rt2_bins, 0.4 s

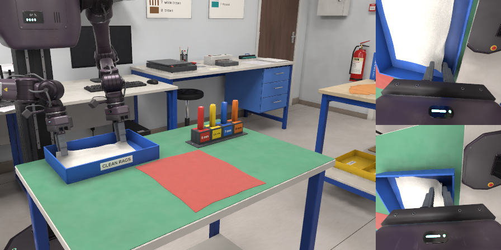R 318 -38 831, 24 0 -97, -97 0 -24, 21. L 319 177 832, 24 0 -97, -97 0 -24, 21. Base. Camera 1402 -344 1264, -75 58 -31, 61 79 1

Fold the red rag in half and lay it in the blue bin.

0 137 128 168 128 121 128 207 139 128 171 127 121 128 207 128 128 128
